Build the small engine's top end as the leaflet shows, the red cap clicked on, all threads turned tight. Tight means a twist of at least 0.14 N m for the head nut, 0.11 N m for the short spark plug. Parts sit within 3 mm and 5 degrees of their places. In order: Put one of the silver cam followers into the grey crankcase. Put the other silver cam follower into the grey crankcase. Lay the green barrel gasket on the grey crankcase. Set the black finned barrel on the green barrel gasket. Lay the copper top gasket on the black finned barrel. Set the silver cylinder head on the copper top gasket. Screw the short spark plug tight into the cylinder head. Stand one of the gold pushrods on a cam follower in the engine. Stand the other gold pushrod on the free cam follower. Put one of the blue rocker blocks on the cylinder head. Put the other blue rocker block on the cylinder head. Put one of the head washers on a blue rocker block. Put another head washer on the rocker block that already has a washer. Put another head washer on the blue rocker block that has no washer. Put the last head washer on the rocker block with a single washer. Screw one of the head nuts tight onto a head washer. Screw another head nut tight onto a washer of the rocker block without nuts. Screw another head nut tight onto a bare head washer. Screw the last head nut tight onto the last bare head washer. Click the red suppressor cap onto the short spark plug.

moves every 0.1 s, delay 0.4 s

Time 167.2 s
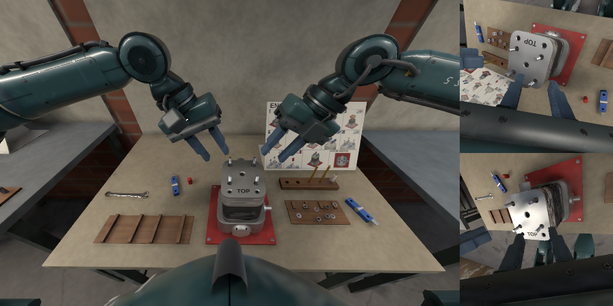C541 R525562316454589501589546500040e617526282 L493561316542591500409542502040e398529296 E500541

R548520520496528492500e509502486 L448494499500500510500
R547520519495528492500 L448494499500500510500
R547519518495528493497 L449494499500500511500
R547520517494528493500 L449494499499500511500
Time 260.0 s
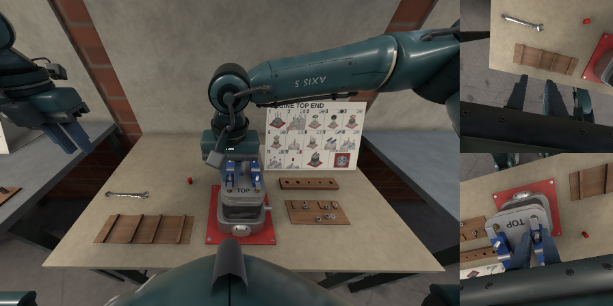C541 R501577310501600500400501501024e574510304 L418556315500600500600500501029e372531263 E500541

hold
hold
R500488500
R501476500500499500500
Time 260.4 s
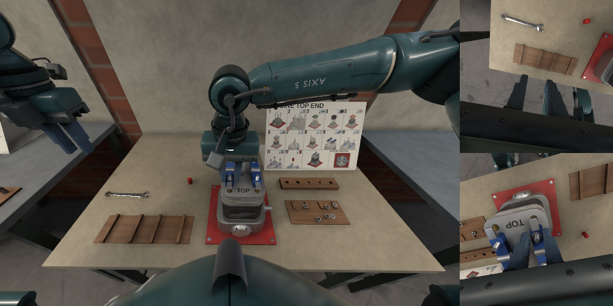C541 R501577310500600500400500501022e575510304 L418556315500600500600500501029e372531263 E500541

R506467500500494500500
R513465500500490500500
R526472501500487500500
R539484501500486500500
R549498501500485500500
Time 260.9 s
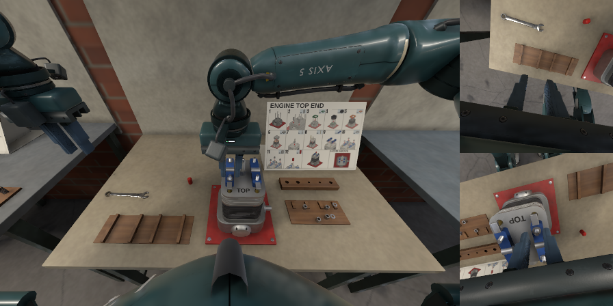C541 R502569310500600500400500497022e576507302 L418556315500600500600500501029e372531263 E500541

R552509501500484499500
R552517501500484499500e545519480
R551521501500484499500e543521477
R550523501500484499500e541523475
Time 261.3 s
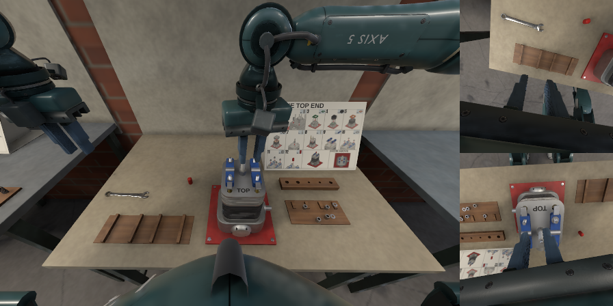C541 R517561311500600500403500477022e591508296 L418556315500600500600500501029e372531263 E500541

R550523502500483499500e539524472
R550523502499483499500e537524469
R550523501499484500500e533524466
R550524501500484499500e530523464
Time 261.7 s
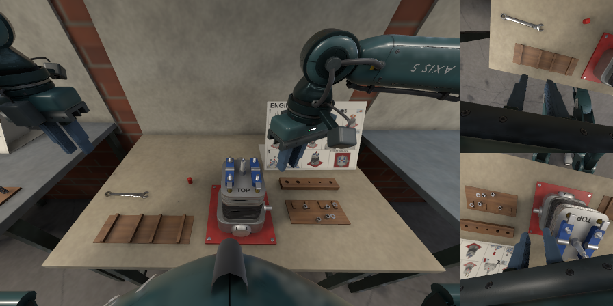C541 R539569311500600501411500454022e610517287 L418556315500600500600500501029e372531263 E500541

R549525501500484499500e525521464
R547528501500483499500
R545532501500483499503
R541536500500484499500
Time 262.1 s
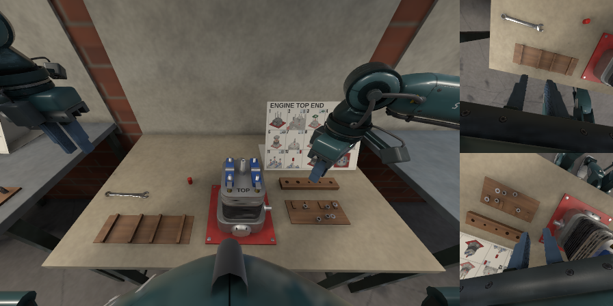C541 R560579312500600500425500434022e624527273 L418556315500600500600500501029e372531263 E500541

R537540501500486500500
R531544501500491500500
R525547501
R518550500
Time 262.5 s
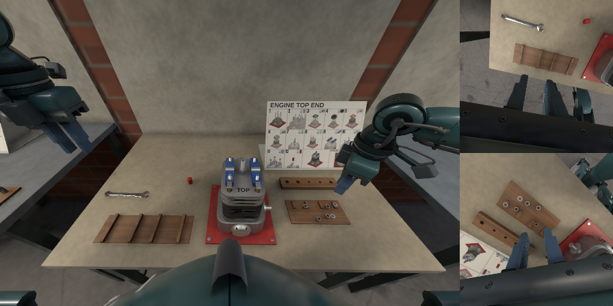C541 R579592312500600500443500418025e631536259 L418555315500600500600500501029e372531263 E500541

R512550500
R506541500e499504507
R502529500
R500514501
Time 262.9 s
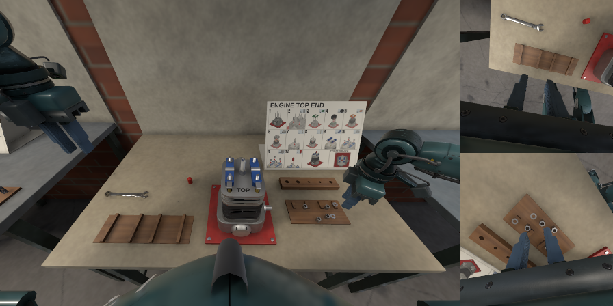C541 R590612313500600500449500414025e633541253 L418555315500600500600500501029e372531263 E500541

R500505500
hold
hold
R498506501500500499500
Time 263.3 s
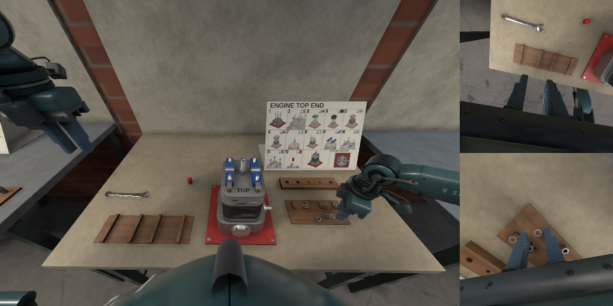C541 R591626313500600500449500414025e632543256 L418556315500600500600500501029e372531263 E500541

R496512502
R496514501
R498510501
R500506500
hold
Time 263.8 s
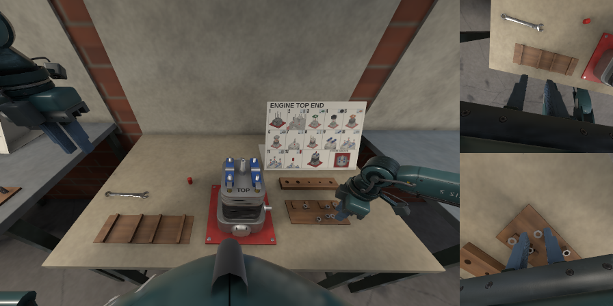C541 R590628313501600500449500414025e632543258 L418556315500600500600500501029e372531263 E500541

R500501500500500500475
hold
hold
hold
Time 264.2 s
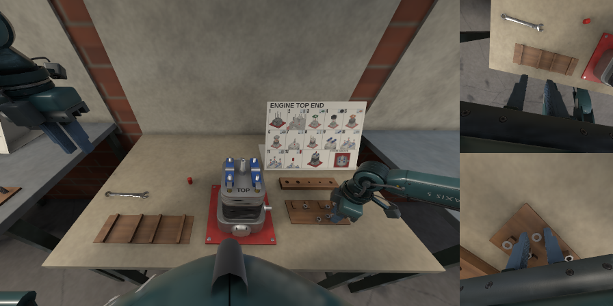C541 R590631313500600500449500414025e631544259 L418556315500600500600500501029e372531263 E500541

hold
hold
R501490500500499500500
R499479500500495500500
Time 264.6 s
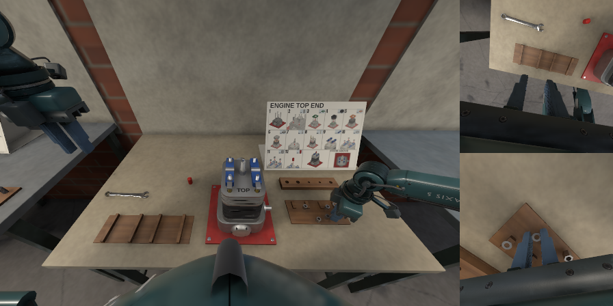C541 R590631313500600500449500414014e631544259 L418556315500600500600500501029e372531263 E500541

R489467502500484500500
R478460504500472500500
R469459506499466500500
R463461507499463500500e491486523
R460463508499463500500
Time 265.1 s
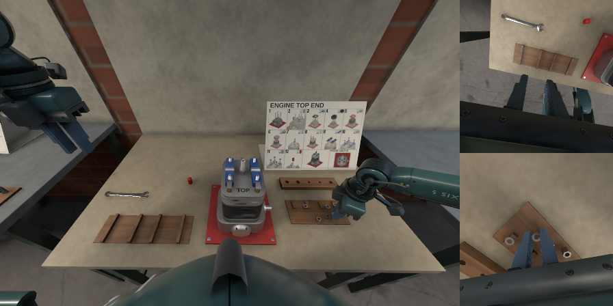C541 R588623314500600500459501409014e632542258 L418556315500600500600500501029e372531263 E500541

R458464508500463500500
R457466508500463500500
R456466509500463500500
R456467509499463500500e474481534
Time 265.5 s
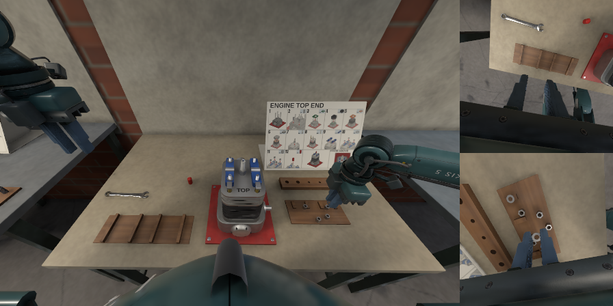C541 R576608316500600500504500400014e628537267 L418556315500600500600500501029e372531263 E500541

R456467509499463500500
R456467508500463501500
R457467508500463501500
R457468509500463500500
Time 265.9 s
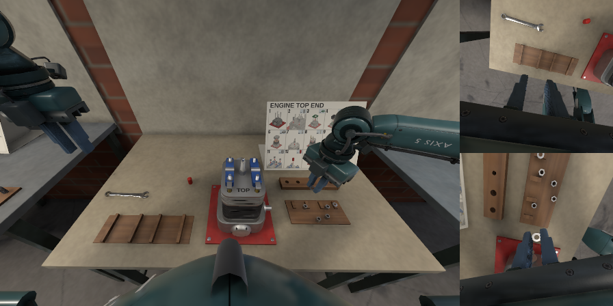C541 R558593319501600500556500417014e619530281 L418556315500600500600500501029e372531263 E500541

R456469509500464500500
R456471508500469500500e462483521
R459475507500477500500
R469487506500488500500
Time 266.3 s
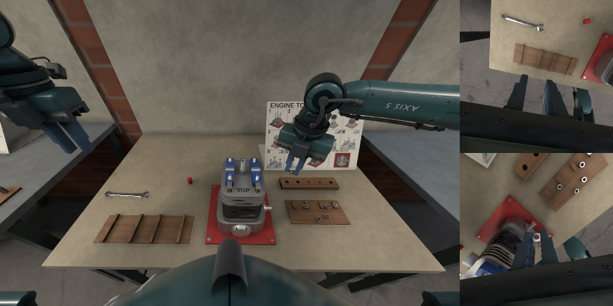C541 R537577323500600500594500465014e605524293 L418556315500600500600500501029e372531263 E500541

R481497504500496501500
R492502502
R498501501
hold
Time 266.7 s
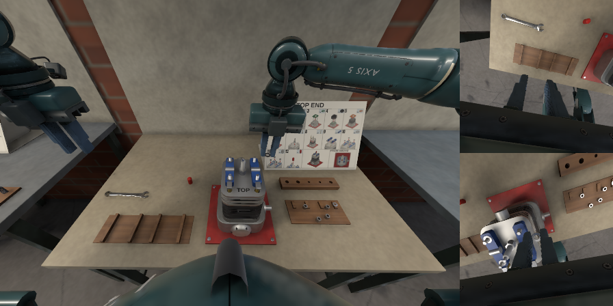C541 R520567326501600500600499499014e591518301 L418555315500600500600500501029e372531263 E500541

R500500500
R500501500
R499507501
R498513502
R499514501501500500500
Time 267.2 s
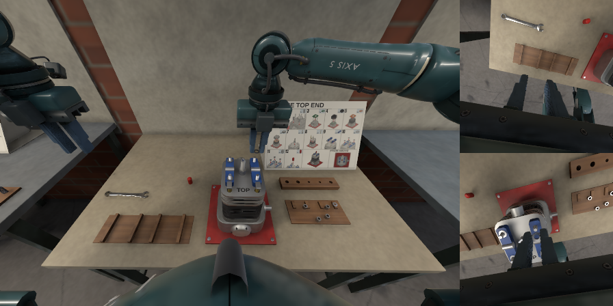C541 R518568327500600500600500499014e589518302 L418555315500600500600500501029e372531263 E500541

R499510500
R500507500
R500507500
hold
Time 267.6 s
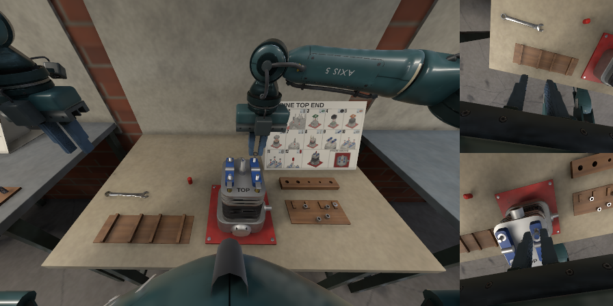C541 R517572327500600500600500499014e589520302 L418555315500600500600500501029e372531263 E500541

hold
hold
R500504500499500499500
R501507501499500499510
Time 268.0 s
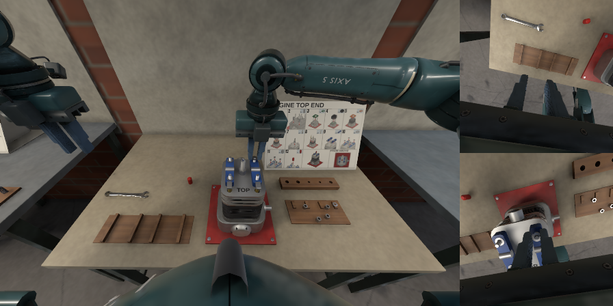C541 R517574327500600501600500499014e589521303 L418555315500600500600500501029e372531263 E500541

R500506501499500500508
R500502500
hold
hold
hold
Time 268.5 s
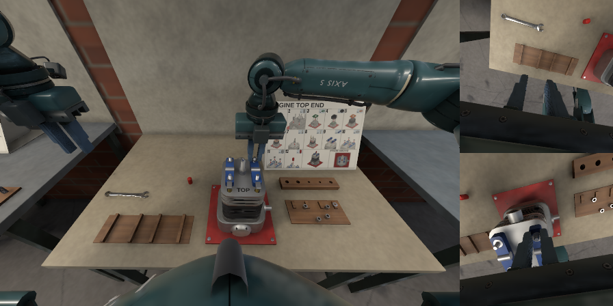C541 R518576327501600500600499499019e588522303 L418555315500600500600500501029e372531263 E500541

R500489500
R501479500
R507479499500503500500
R516488499500506500500
R530501499500509500500e525499487
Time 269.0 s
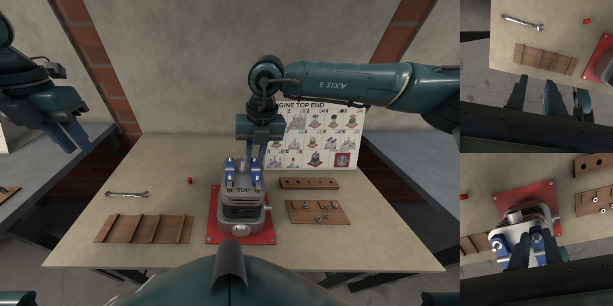C541 R518576327500600499600500499022e588522303 L418555315500600500600500501029e372531263 E500541

R541514498500511500500
R545522497500513500500
R545527497500514500500
R544528498500514500500
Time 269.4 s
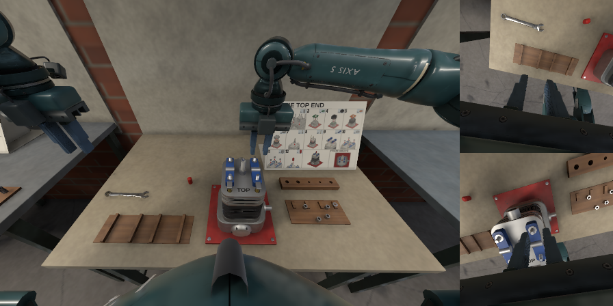C541 R524570327500600499600500491022e594520299 L418556315500600500600500501029e372531263 E500541

R544530498500513500500
R544530498500513499500e528513474
R544530498500513499500
R543529498501514499500
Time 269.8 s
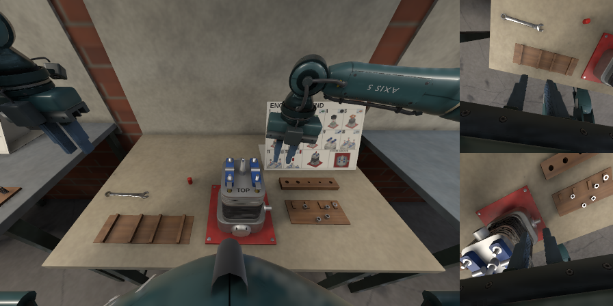C541 R541579326500600500597500474022e610526290 L418556315500600500600500501029e372531263 E500541

R543530497500514500500
R543530498500513500500
R543530498500513500500
R542530498501513499500
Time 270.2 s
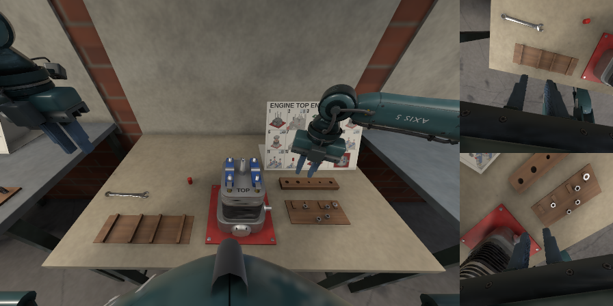C541 R560592325500600500590500456022e621533279 L418556315500600500600500501029e372531263 E500541

R542531497500513499503
R540533497500510500500
R537534498500506500500
R528530498500503499500
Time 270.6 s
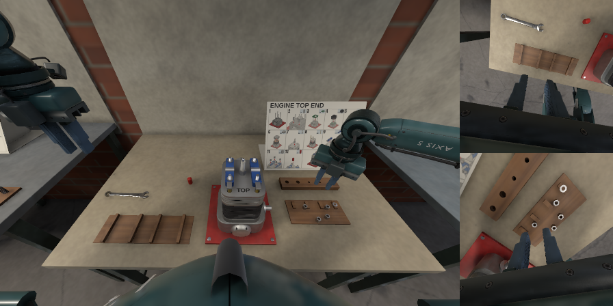C541 R578605324500600500579500439022e628539268 L418556315500600500600500501029e372531263 E500541

R517524499
R507513500
hold
hold
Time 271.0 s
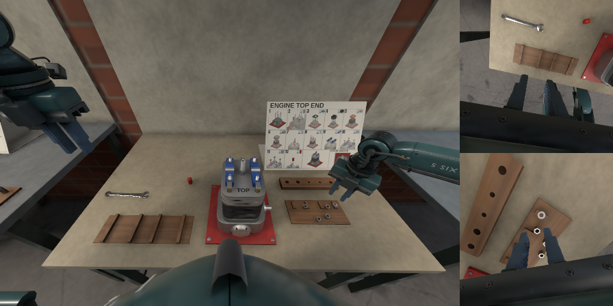C541 R595620323500600500570500429025e631543261 L418556315500600500600500501029e372531263 E500541

R499500500
hold
R498504501e500497502
R496510502500500501500
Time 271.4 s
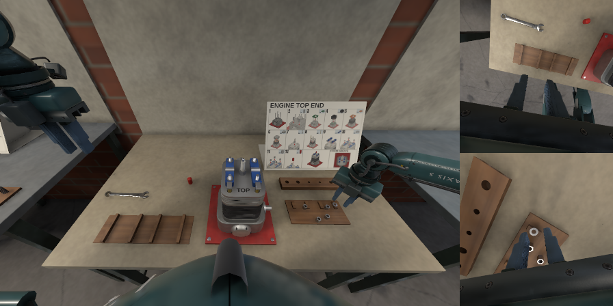C541 R597624323501600500570500429025e631543261 L418556315500600500600500501029e372531263 E500541

R496514502
R498513501
R499508500
hold
R500501500
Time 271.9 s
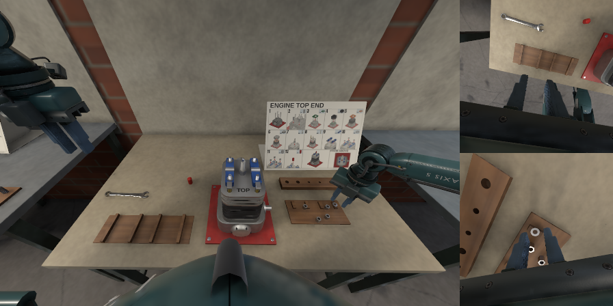C541 R596626324500600500570500429025e630543263 L418556315500600500600500501029e372531263 E500541

R500501500500500500475
hold
hold
hold
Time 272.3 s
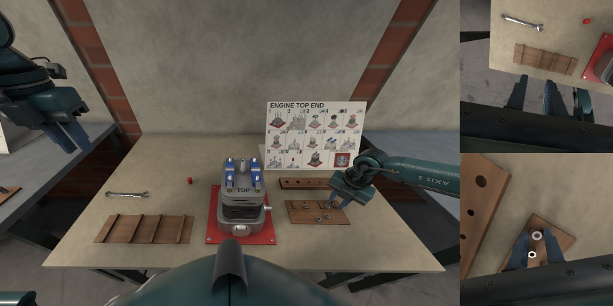C541 R595629324500600500570500429025e630544264 L418556315500600500600500501029e372531263 E500541

hold
hold
R500492499
R499481499500499500500
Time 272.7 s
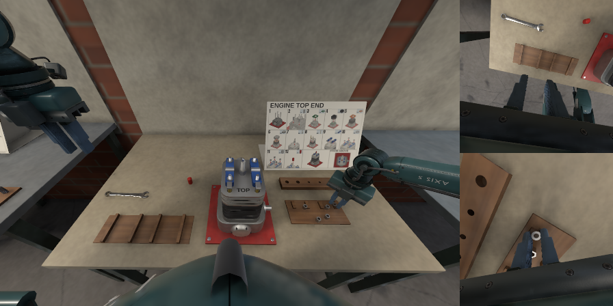C541 R595629324500600500570500429015e630544264 L418556315500600500600500501029e372531263 E500541

R492470499500495500500
R483465497500491500500
R473464496500489500500
R466464495500488500500
R462466494500487500500e494489513
